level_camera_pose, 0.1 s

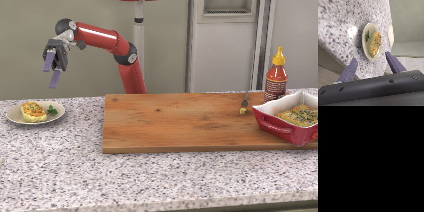R -351 540 1520, -12 51 -85, -7 -86 -50, 75. Camera 1539, 1 39 92, 100 -2 0
R412635630488551415493414450075

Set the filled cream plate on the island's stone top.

R412634631488551415493414450075
